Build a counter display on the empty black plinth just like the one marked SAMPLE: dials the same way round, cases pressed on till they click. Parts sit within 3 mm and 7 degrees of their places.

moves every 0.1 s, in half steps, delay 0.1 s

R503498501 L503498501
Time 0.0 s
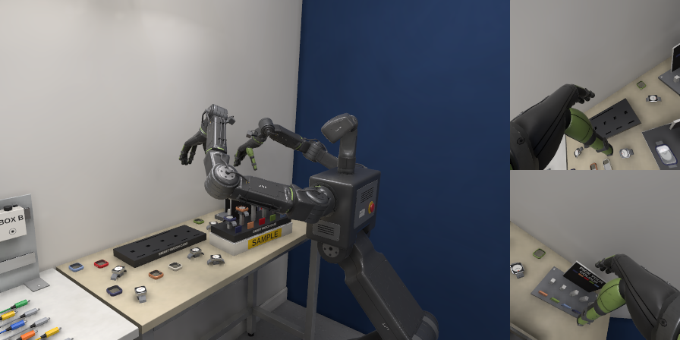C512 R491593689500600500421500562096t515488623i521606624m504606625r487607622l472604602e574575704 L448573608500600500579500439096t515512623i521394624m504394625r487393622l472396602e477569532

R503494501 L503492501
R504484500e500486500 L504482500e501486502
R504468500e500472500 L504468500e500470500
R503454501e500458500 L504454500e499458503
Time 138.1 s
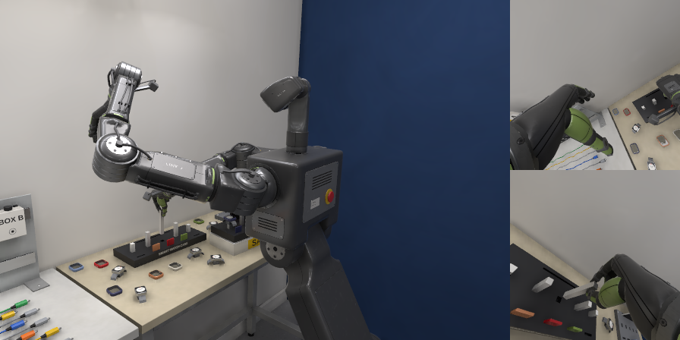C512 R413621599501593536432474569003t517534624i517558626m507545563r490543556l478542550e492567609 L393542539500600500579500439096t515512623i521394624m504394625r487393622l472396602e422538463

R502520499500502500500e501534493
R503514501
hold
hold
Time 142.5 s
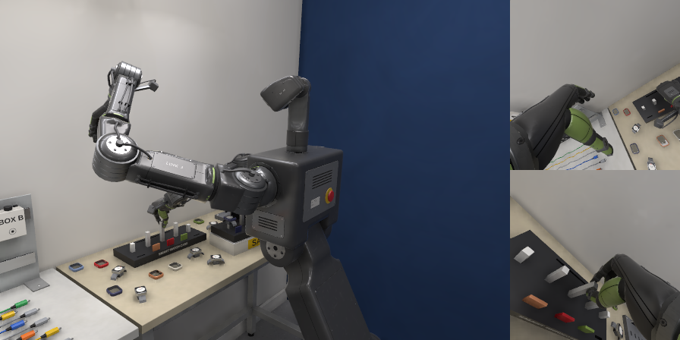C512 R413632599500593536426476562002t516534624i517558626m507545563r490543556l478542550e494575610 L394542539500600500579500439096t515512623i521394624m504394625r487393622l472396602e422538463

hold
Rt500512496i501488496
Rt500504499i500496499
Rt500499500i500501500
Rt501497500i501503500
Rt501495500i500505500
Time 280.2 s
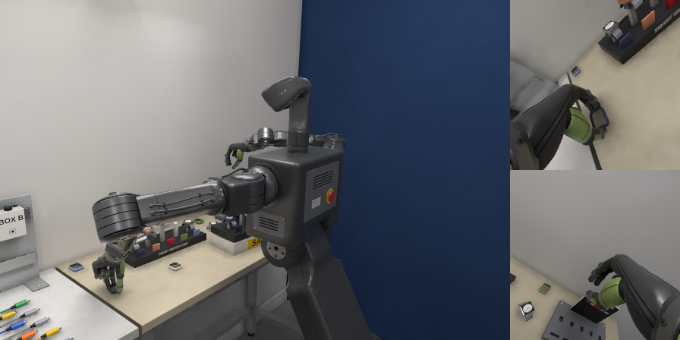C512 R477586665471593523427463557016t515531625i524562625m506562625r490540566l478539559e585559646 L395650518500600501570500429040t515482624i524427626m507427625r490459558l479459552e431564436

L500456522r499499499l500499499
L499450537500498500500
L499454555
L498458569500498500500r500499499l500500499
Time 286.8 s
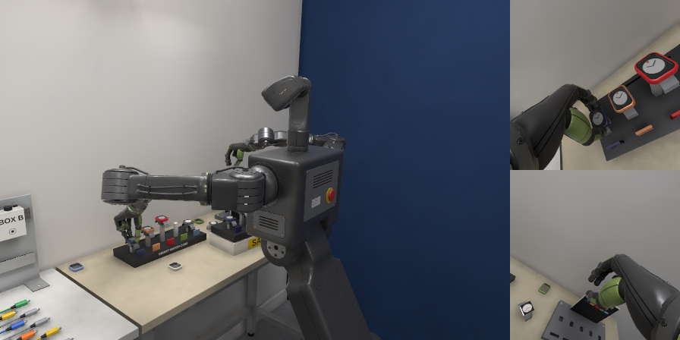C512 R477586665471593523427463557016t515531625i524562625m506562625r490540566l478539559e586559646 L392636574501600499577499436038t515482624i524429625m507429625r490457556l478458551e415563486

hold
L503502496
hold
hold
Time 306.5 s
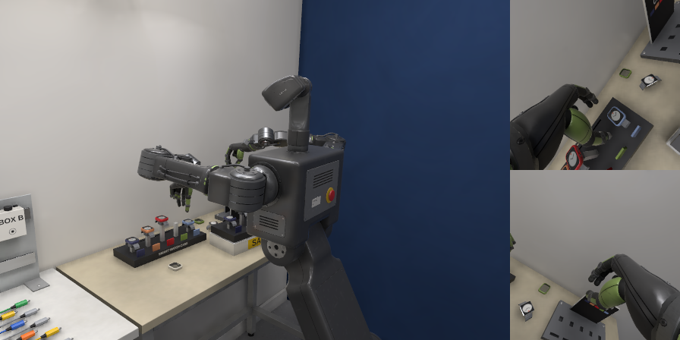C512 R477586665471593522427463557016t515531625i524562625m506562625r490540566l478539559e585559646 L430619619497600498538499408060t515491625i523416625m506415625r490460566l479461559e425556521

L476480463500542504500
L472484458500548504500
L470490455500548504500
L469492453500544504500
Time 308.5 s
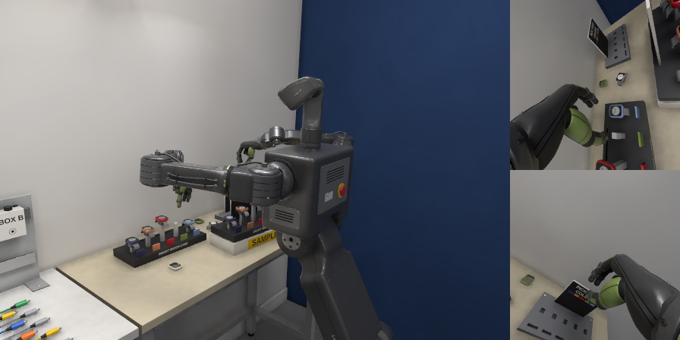C512 R492586685470593523427462557016t515531625i524562625m506562625r490540566l478539559e601559666 L434615622490600501482500402060t515491625i523416625m506415625r490460566l479461559e434559523

B499441500
B499440500
B500439500
B500440500
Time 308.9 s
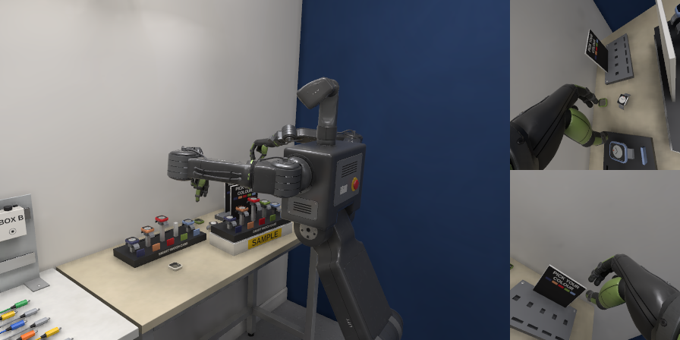C512 R508586705470593523427462557016t515531625i524562625m506562625r490540566l478539559e617559686 L450615643490600501482499402060t515491625i523416625m506415625r490460566l479461559e450559543

B499442500
L500498496 B499445501
B499449501
B499455500
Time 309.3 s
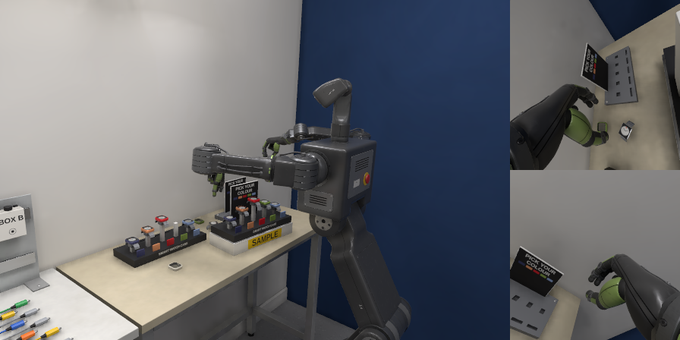C512 R523586724470593523427462557016t515531625i524562625m506562625r490540566l478539559e631559705 L464615661490600501482499402060t515491625i523416625m506415625r490460566l479461559e464559561

B499462500
B500469500
B500476500
B500485500
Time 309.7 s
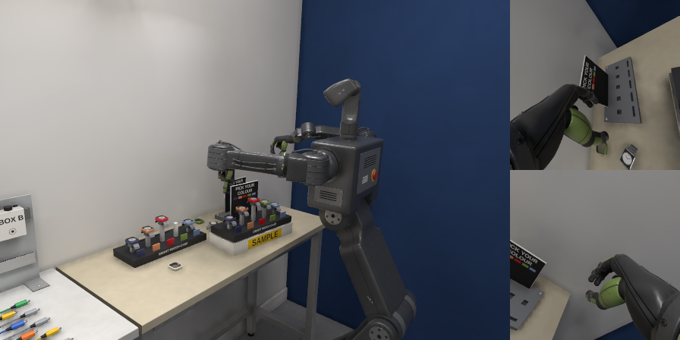C512 R531586735470593523427462557016t515531625i524562625m506562625r490540566l478539559e640559716 L473615672490600501482499402060t515491625i523416625m506415625r490460566l479461559e473559572

B500494500
hold
hold
hold
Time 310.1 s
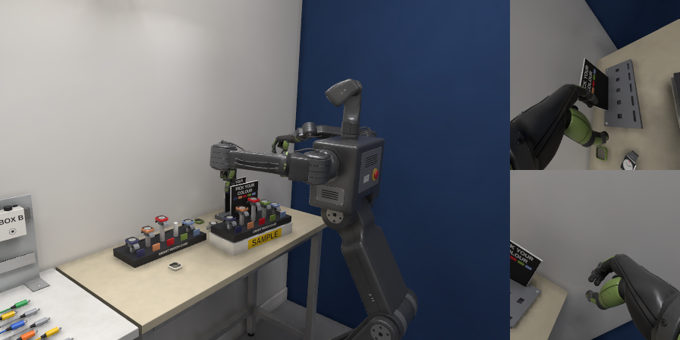C512 R532586735470593523426462556016t515531625i524562625m506562625r490540566l478539559e640559718 L473615673490600501482500402060t515491625i523416625m506415625r490460566l479461559e474559573

hold
hold
hold
hold
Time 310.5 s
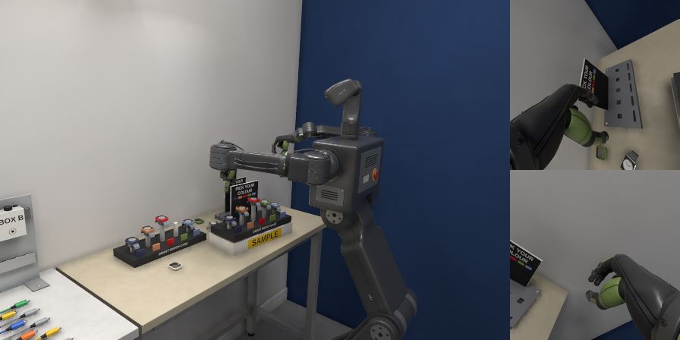C512 R532586736470593523427462557016t515531625i524562625m506562625r490540566l478539559e641559717 L474615674490600501482499402060t515491625i523416625m506415625r490460566l479461559e474559574

hold
R500496496 L492508484501510502500t500497500i500503500m500504500
L483518471501522502500t500491499i500505500m500505499r500500499l500500499
L474528459501534502500t500497500i500503500m500503500r499500500l500500501
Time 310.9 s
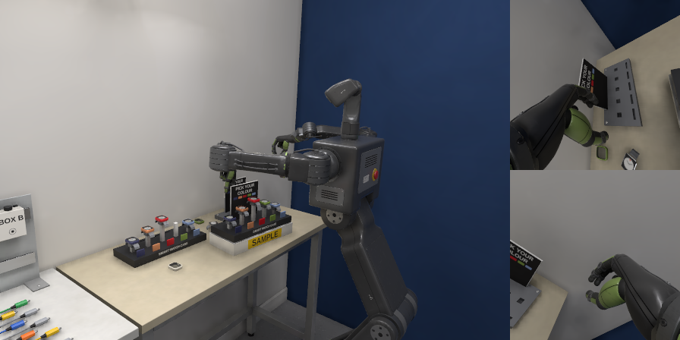C512 R532586736470593523427462557016t515531625i524562625m506562625r490540566l478539559e641559717 L472617671489599502475499403054t515487625i523418625m506418625r490460566l479461559e473561572

L471534452502544504500t501487499i500508500m500507499r500500499l500500499
L471538452503550505500t500503500i500499500m500499500r500500501l500500501
L471536457505554504500t500504500
R501498497 L474536459505554504500
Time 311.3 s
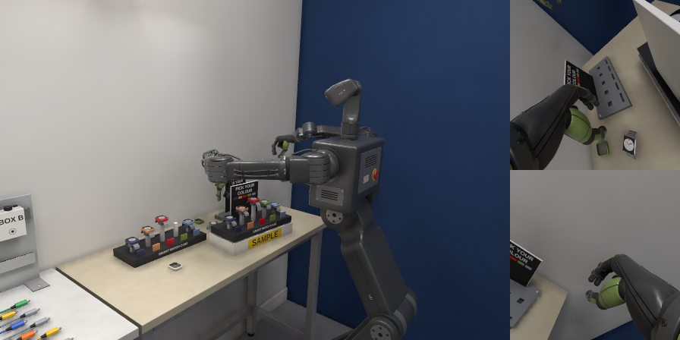C512 R532586736470593523427462557016t515531625i524562625m506562625r490540566l478539559e641559717 L465624662488599508443500418050t515485624i523420625m506420625r490460566l479461560e473571567

L475538461505552504500
L476542463505550504500e507524517
L478542466504548503500
L483540473504542503500
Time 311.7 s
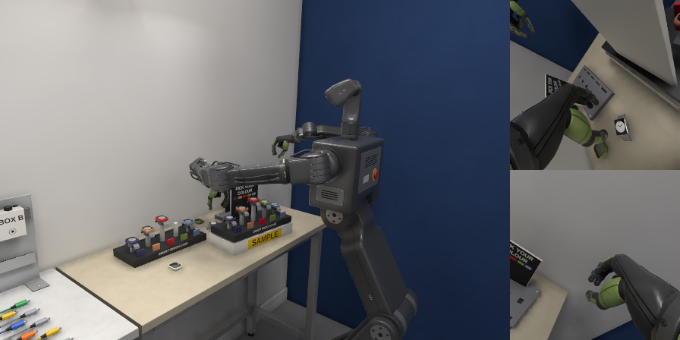C512 R532586736470593523427462557016t515531625i524562625m506562625r490540566l478539559e641559717 L460633655490598516417501444054t515487624i523419625m506419625r490460566l479461560e474577569

L489540479504534503500
L493534486502526504500
L495526491501518502500
L498520496500510500500
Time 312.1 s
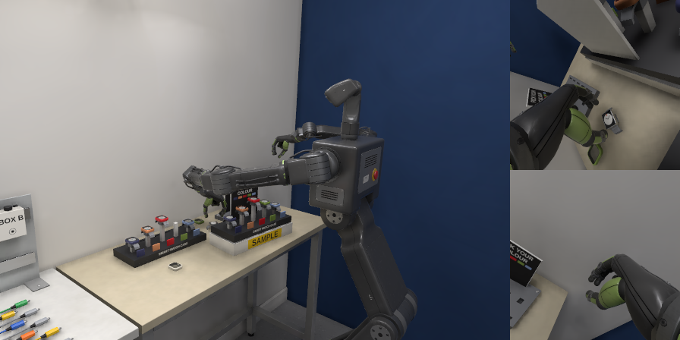C512 R532586736470593523427462557016t515531625i524562625m506562625r490540566l478539559e641559717 L458642652493598520407500463054t515487624i523419625m506419625r490460566l479461560e476581574

L501516497500506500500
hold
L501502497
hold
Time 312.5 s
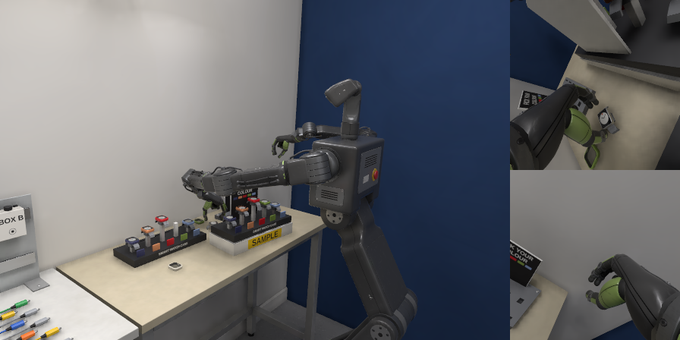C512 R532586736470593523427462557016t515531625i524562625m506562625r490540566l478539559e641559717 L458644652493598520406500465054t515487624i523419625m506419625r490460566l479461560e477582576

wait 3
L503498496
hold
hold
L501498497
hold
hold
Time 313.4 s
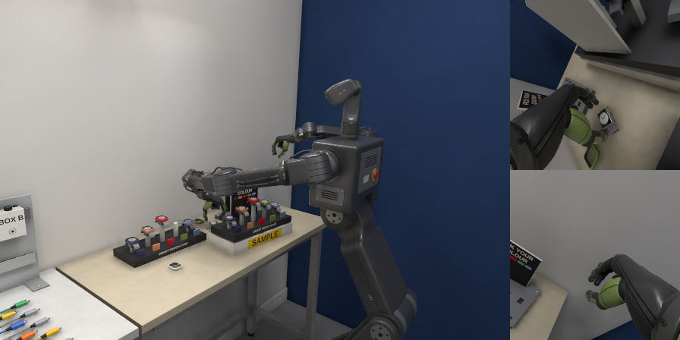C512 R532586736470593523427462557016t515531625i524562625m506562625r490540566l478539559e641559717 L458644652493598520406500465054t515487624i523419625m506419625r490460566l479461560e477582576

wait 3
L501506497
L501514497501498502500
L501518497
L500518496
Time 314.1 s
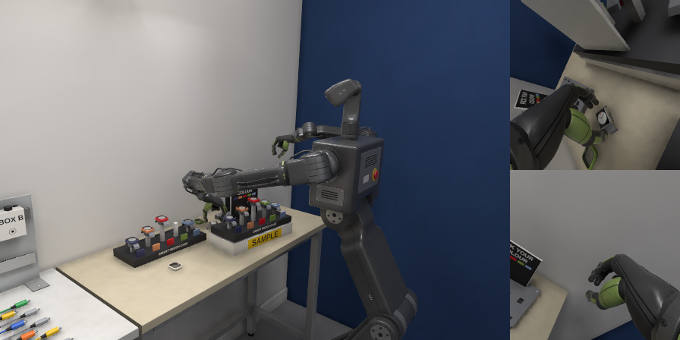C512 R532586736470593523427462557016t515531625i524562625m506562625r490540566l478539559e641559717 L458647652492598520407500464054t515487624i523419625m506419625r490460566l479461560e477584576

L501514497
L501510497
L501504497
hold
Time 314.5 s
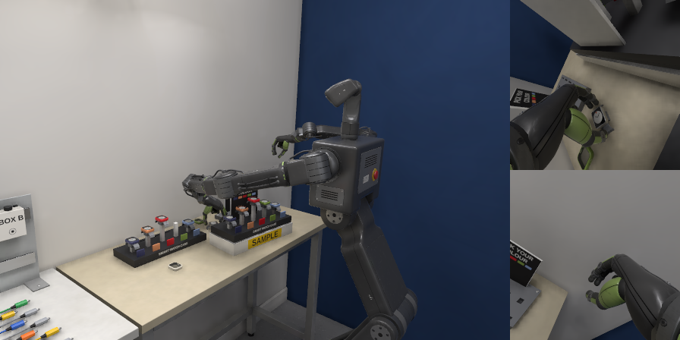C512 R532586736470593523427462557016t515531625i524562625m506562625r490540566l478539559e641559717 L458649652492598520407500464054t515487624i523419625m506419625r490460566l479461560e478585577

hold
Lt500494500i500505500m500504500
hold
Li500505500m500504500
Lt500496500i500505500m500504500
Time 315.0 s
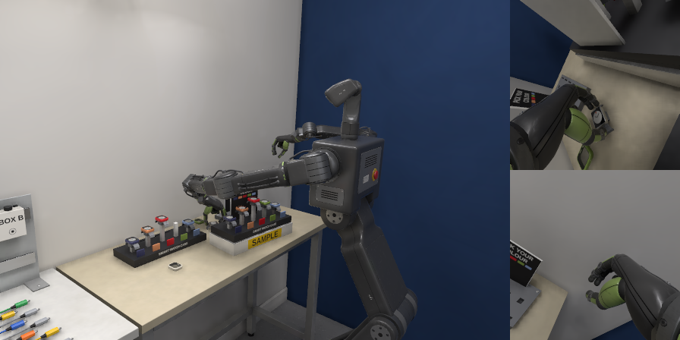C512 R532586736470593523427462557016t515531625i524562625m506562625r490540566l478539559e641559717 L458649652492598520407500464044t515482624i523424625m506422625r490460566l479461560e478585577

Lt500496500i500505500m500504500
Lt500496500i500505500m500504500
Lt500496500i500505500m500504500
Lt500501500i501500500m500504501
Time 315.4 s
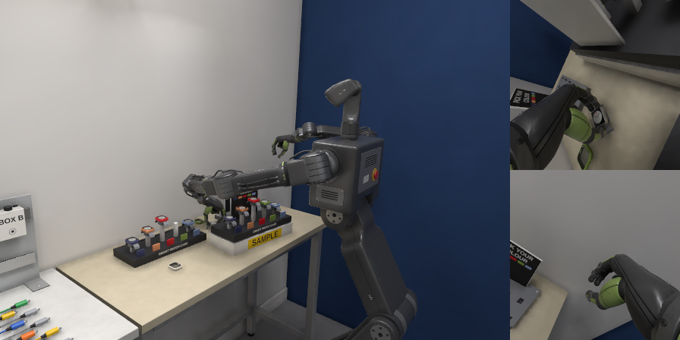C512 R532586736470593523427462557016t515531625i524562625m506562625r490540566l478539559e641559717 L458649652492598520407500464037t515480625i523428626m506427625r490460566l479461560e478585577

Li500499500m500504501
Lt500495499i500503499m500500499r500500499l500500499
Lt501488498i499506499m500501499r500500497l500500498
Lt501485497i499507499m500503498l501500497
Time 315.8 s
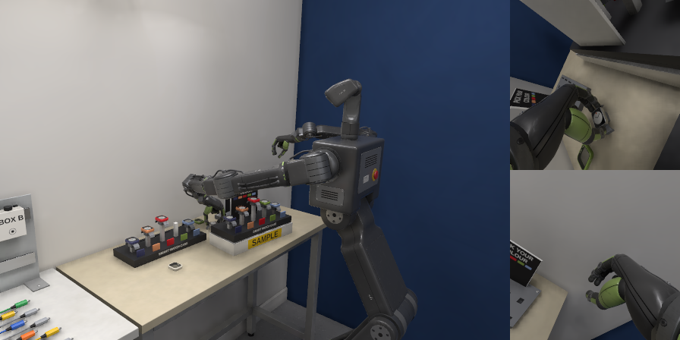C512 R532586736470593523427462557016t515531625i524562625m506562625r490540566l478539559e641559717 L458649652492598520407500464036t515479624i524428625m506428625r490460565l478461559e478585577

Lm500505499r500500497
Lt501488498i499508499r500500497l501499497
Lr500500497
Lr500500497l500500498
Lr500500497l500500498
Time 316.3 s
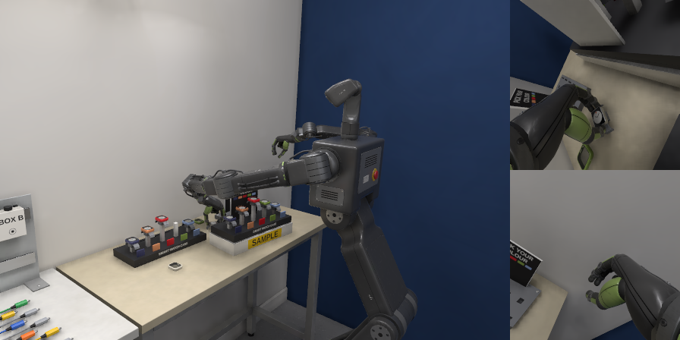C512 R532586736470593523427462557016t515531625i524562625m506562625r490540566l478539559e641559717 L458649652492598520407500464035t515479624i523429626m506428625r490460560l479460555e478585577

hold
L501488497500498500500r500499497l500499498
L500476496500494500500
L499460494500482500500
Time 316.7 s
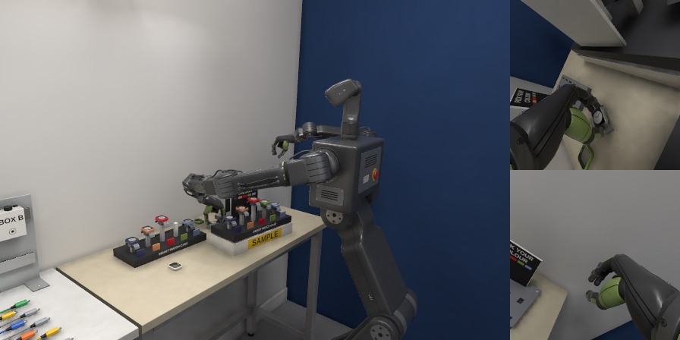C512 R532586736470593523427462557016t515531625i524562625m506562625r490540566l478539559e641559717 L458646652491598519408500461035t515479624i523429626m506428625r490459557l478459552e477584576

L499450494502472499500r499499499l500499499e481474456
L495444491502464499500
L494444488502460499500
L489446483500456500500r500498499l500500499
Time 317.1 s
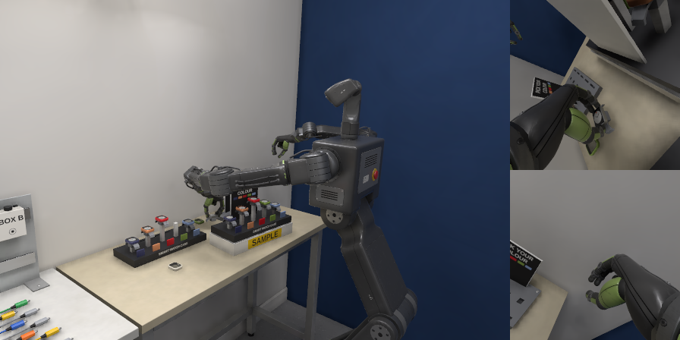C512 R532586736470593523427462557016t515531625i524562625m506562625r490540566l478539559e641559717 L457636651487598517420500440034t515478624i524428626m506430625r490458556l478458552e474578564

L486450478500454500500
L483458475502456499500
L482466473501456497500
L478470471499456498500e498470456
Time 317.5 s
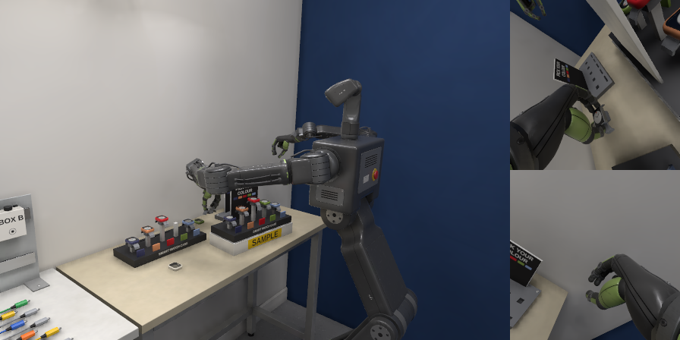C512 R532586736470593523427462557016t515531625i524562625m506562625r490540566l478539559e641559717 L453628646483598512444501417034t515478624i524428626m506430625r490457556l478458551e472573552

L477474469500456500500
L474478468500454500500
L474482466500452500500
L472486463500450500500
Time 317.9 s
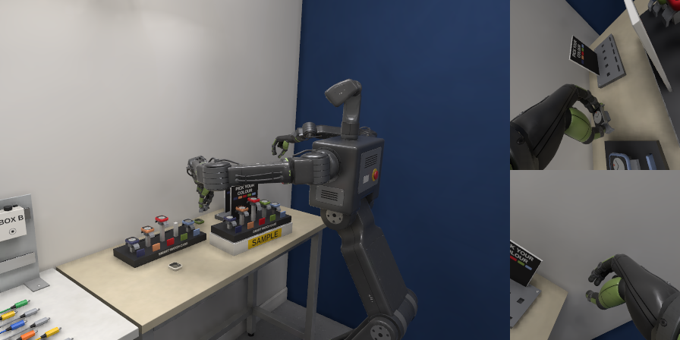C512 R532586736470593523427462557016t515531625i524562625m506562625r490540566l478539559e641559717 L447623639480598506475500403034t515478624i524428626m506430625r490457556l478458551e472568543

L471488461500450500500
L468492460500448500500
L467494458500446500500e505484475
L466496457502446499500e504482478
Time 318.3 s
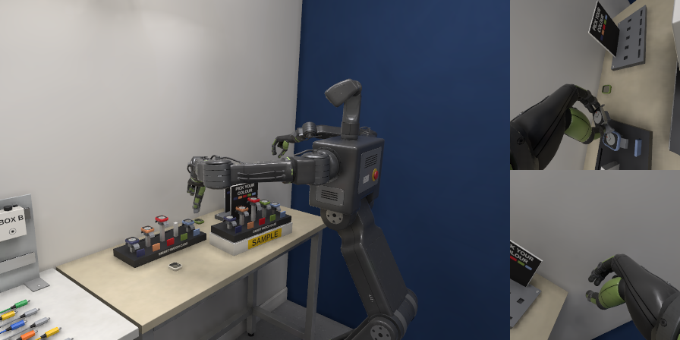C512 R532586736470593523427462557016t515531625i524562625m506562625r490540566l478539559e641559717 L440622631480598498513500401034t515478624i524428626m506430625r490457556l478458551e474564536

L464496458502446499500e502488483
L463496454500444500500
L462496452500444500500
L458496450500446500500
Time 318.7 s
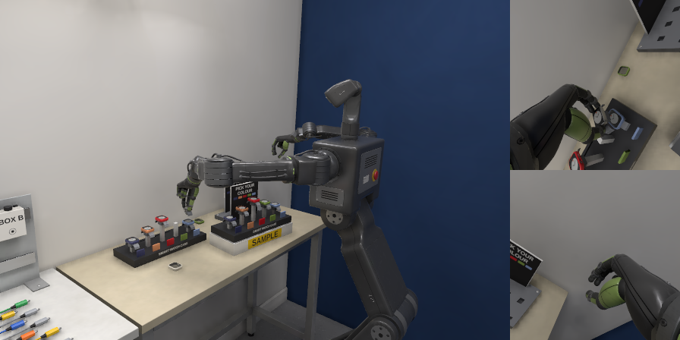C512 R532586736470593523427462557016t515531625i524562625m506562625r490540566l478539559e641560717 L432622621483598491551501414034t515478624i524428626m506430625r490457556l478458551e475563532

L460500449500452500500
L468504460500464500500
L479506473500476500500
L490506485498486501500
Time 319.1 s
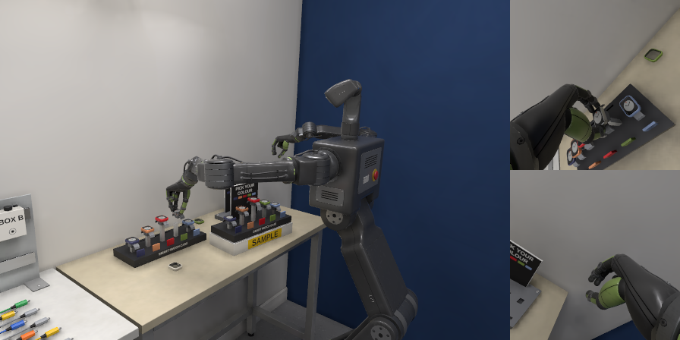C512 R532586736470593523427462557016t515531625i524562625m506562625r490540566l478539559e641560717 L425623612486598487573501431034t515478624i524428626m506430625r490457556l478458551e475563530

L496506493498492501500
L501508497500496500500
L502512499500496500500
hold
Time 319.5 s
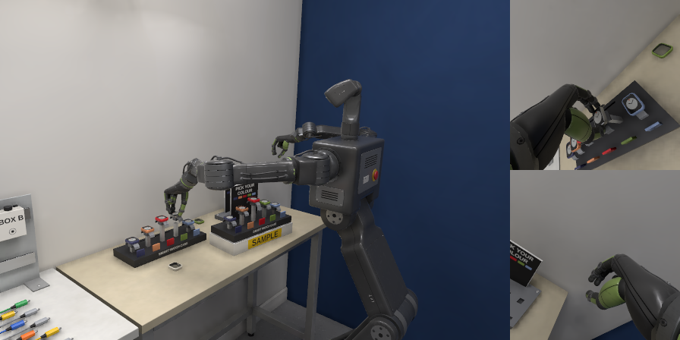C512 R532586736470593523427462557016t515531625i524562625m506562625r490540566l478539559e641560717 L424625612487598486576501435034t515478624i524428626m506430625r490457556l478458551e475564531

hold
hold
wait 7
L504500500497498506500
L505502502493498513500
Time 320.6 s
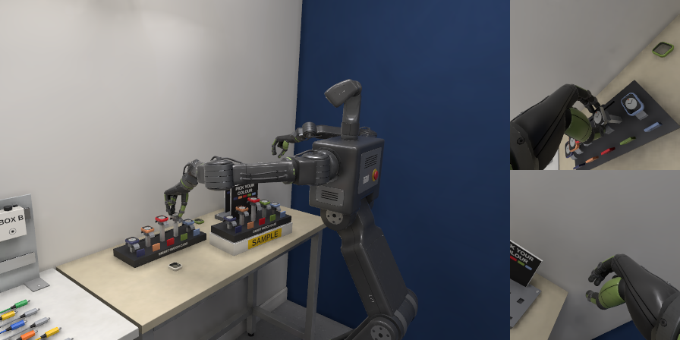C512 R532586736470593523427462557016t515531625i524562625m506562625r490540566l478539559e641560717 L424625612485598484577501436034t515478624i524428626m506430625r490457556l478458551e475564531

L505504502489498514500
L503504501491498514500
L503502501496498509500
hold
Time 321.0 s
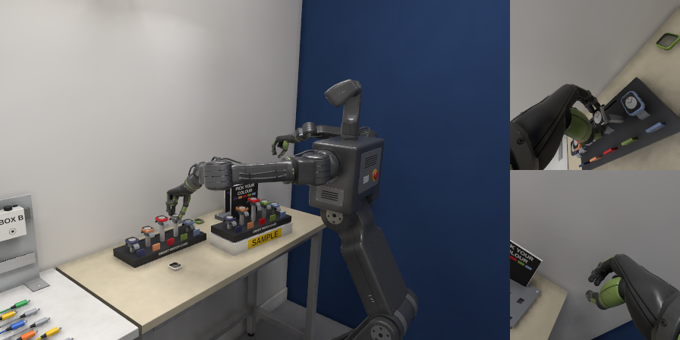C512 R532586736470593523427462557016t515531625i524562625m506562625r490540566l478539559e641560717 L424627612477595479577505437034t515478624i524428626m506430625r490457556l478458551e474565534

hold
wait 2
Lt502489498i499509498m500502499
hold
hold
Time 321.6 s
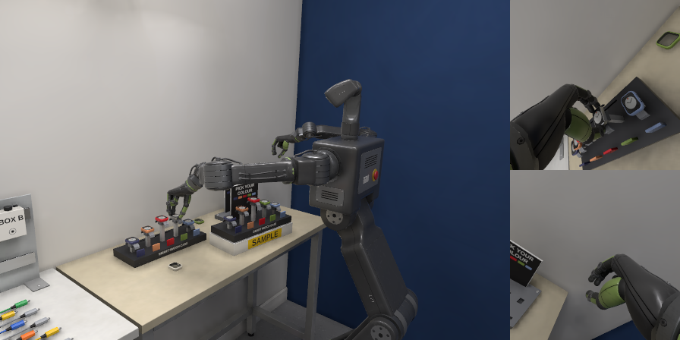C512 R532586736470593523427462557016t515531625i524562625m506562625r490540566l478539559e641560717 L424627612477595479577505437034t515478624i524428626m506430625r490457556l478458551e474565534

L501500497499500503500
L501502497
L501506497
L502506499
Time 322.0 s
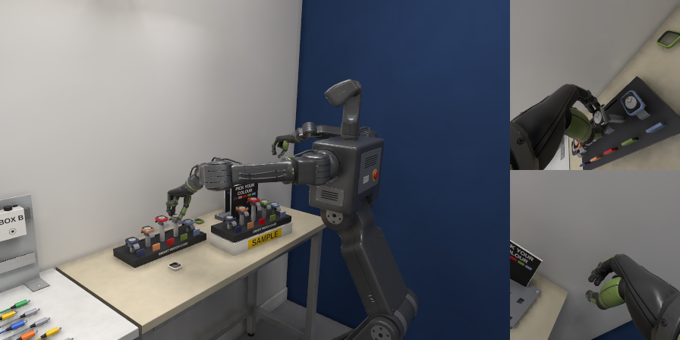C512 R532586736470593523427462557016t515531625i524562625m506562625r490540566l478539559e641560717 L424627612476595478577505437034t515478624i524429626m506430624r490457556l478458551e474566534

L502506499
L502504499
hold
L501500497
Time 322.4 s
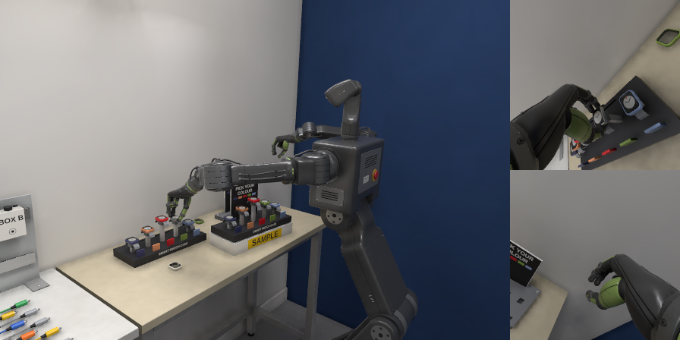C512 R532586736470593523427462557016t515531625i524562625m506562625r490540566l478539559e641560717 L424629612476595478577505437034t515478624i524429626m506430624r490457556l478458551e474566534

hold
hold
hold
L502502499e498494505
L502506499
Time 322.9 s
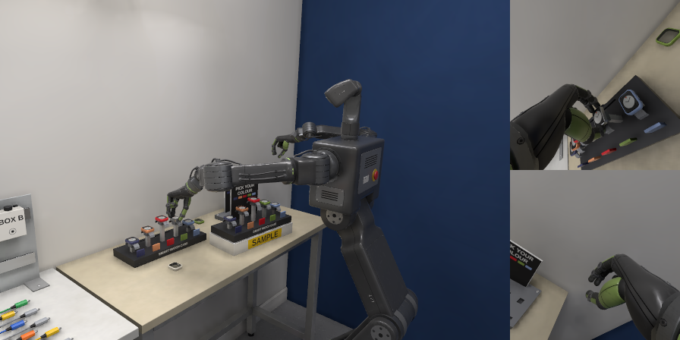C512 R532586736470593523427462557016t515531625i524562625m506562625r490540566l478539559e641559717 L424629612476595478577505437034t515478624i524429626m506430624r490457556l478458551e474566534

L502506499
L502504499
hold
hold
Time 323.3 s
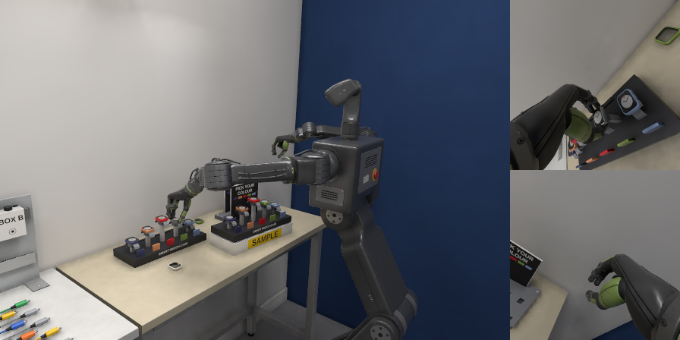C512 R532586736470593523427462557016t515531625i524562625m506562625r490540566l478539559e641559717 L424630612476595478577505437034t515478624i524429626m506430624r490457556l478458551e474566535

L501498497t501492499i499507498m500501500
Lt500497500i500502500
Lt500501500i500499500m500499500
Lt500503500i500497500m500497500
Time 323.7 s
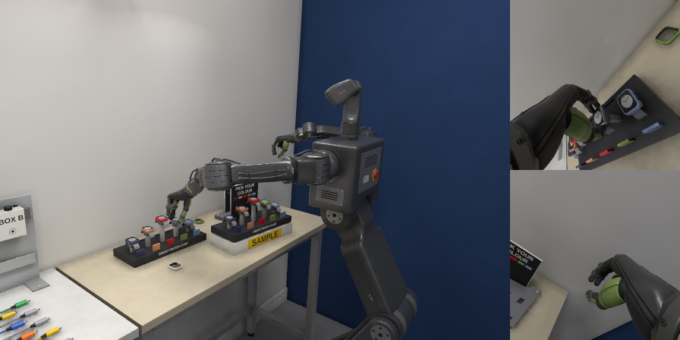C512 R532586736470593523427462557016t515531625i524562625m506562625r490540566l478539559e641559717 L424630612476595478577505437036t515479625i524428626m506430625r490457556l478458551e474566534

Lt500505500i500495500m500494500
Lt500509499i500490499m500490500r500502504l501501504
Lt500506500i500493500l500501503
Lr500502507l501502506
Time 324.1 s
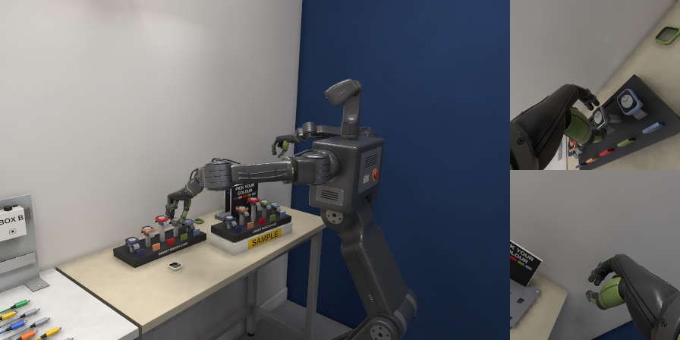C512 R532586736470593523427462557016t515531625i524562625m506562625r490540566l478539559e641559717 L424630612476595478577505437053t515487624i524419625m506420625r490458559l478459554e474566534

Lm500499501r500500504l500501503
Lr500500504l500500503
Lr500500502l500500502
Lr500500502l501501502
Lr500500502l501500501
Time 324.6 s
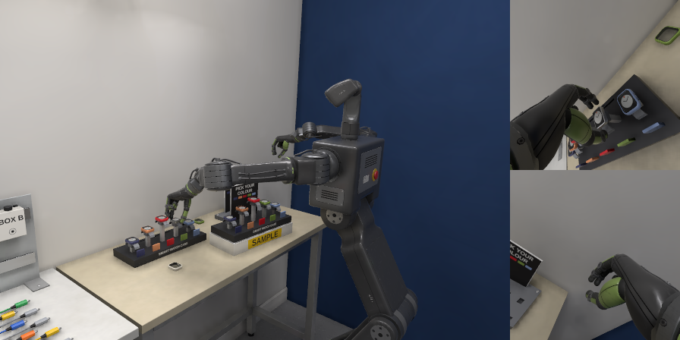C512 R532586736470593523427462557016t515531625i524562625m506562625r490540566l478539559e641559717 L424630612476595478577505437054t515488625i524418626m506419626r490459565l479461559e474566534

Ll501500501
Lr500501501l500500501
Lt500506500i500495500m500494500
L504488498t500507500i500493500m500492500
L504480498
L502478499
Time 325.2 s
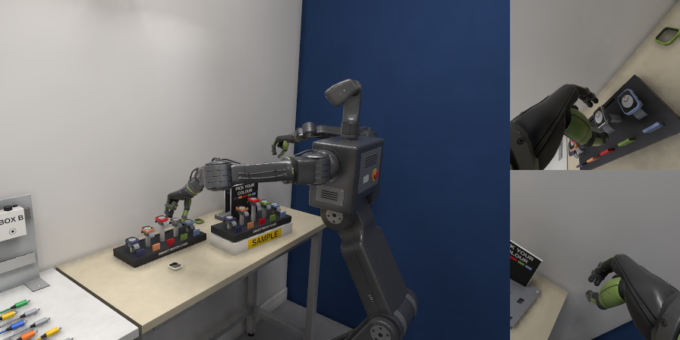C512 R532586736470593523427462557016t515531625i524562625m506562625r490540566l478539559e641559717 L424629612476595478577505437067t515494625i524412626m506412626r490460566l478461560e474565534

L501480502
L503486505502500499500
L506492515
L513496538504500495500
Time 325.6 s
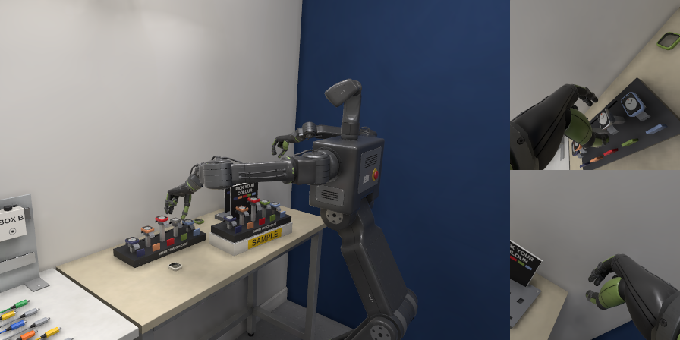C512 R532586736470593523427462557016t515531625i524562625m506562625r490540566l478539559e641559717 L425626614476595479577505437068t515495625i524411626m506411626r490460566l478461560e474565535

L522500565507500492500
L526504585511500490500
L529506595514500488500e490506577
L531508599515500485500
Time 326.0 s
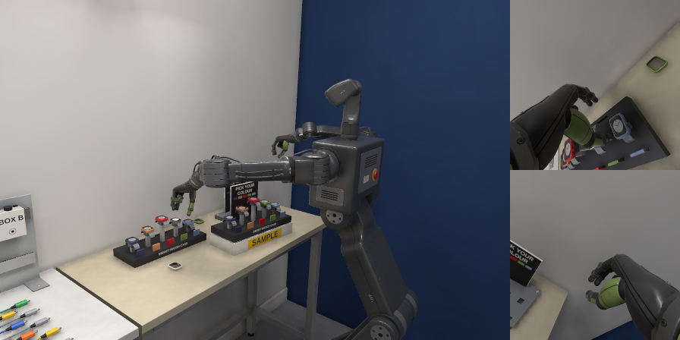C512 R532586736470593523427462557016t515531625i524562625m506562625r490540566l478539559e641559717 L430627631483598486578504437068t515495625i524411626m506411626r490460566l478461560e472566547

L530510597515500485500
L529516591515500485500
L528516585515500485500
L524524577515500485500
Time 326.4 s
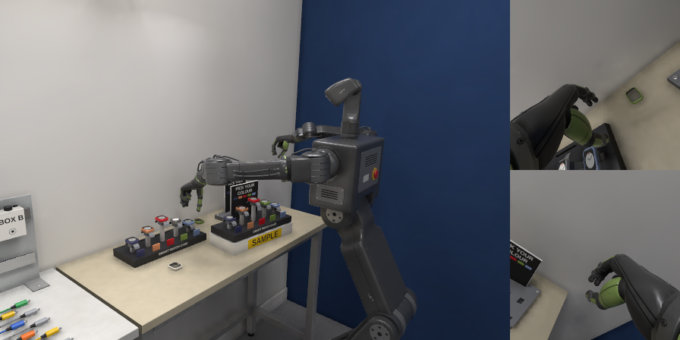C512 R532586736470593523427462557016t515531625i524562625m506562625r490540566l478539559e641559717 L436631652495600496578502437068t515495625i524411626m506411626r490460566l478461560e472570563

L522530572514500488500e512522562
L518534556511500492500
L514536540508500494500
L510536524506500495500
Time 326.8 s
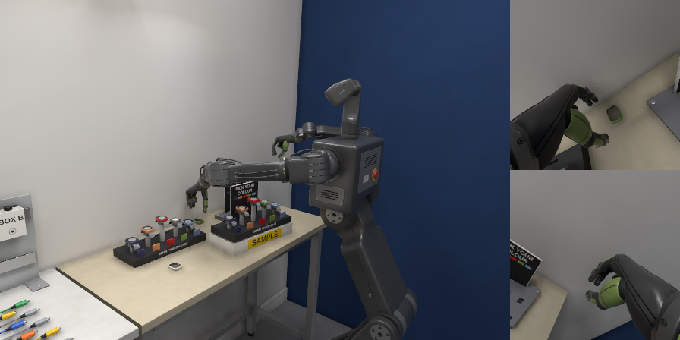C512 R532586736470593523427462557016t515531625i524562625m506562625r490540566l478539559e641559717 L441639666503600504578500438068t515495625i524411626m506411626r490460566l478461560e475575573

L506534515505500497500
L503532505505500497500
L503528501
L501522497502500499500
